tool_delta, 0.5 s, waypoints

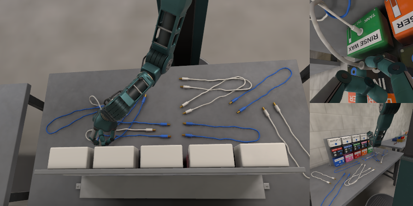R -326 871 145, -42 70 -57, 39 -43 -81, 21, tips 0 29 107, 15 9 154, -8 5 151. Base. Camera 1799, -11 94 32, 99 11 0

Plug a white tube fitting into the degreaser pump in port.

R499507505500500500485t500500500i477487486m518490488 B500500500
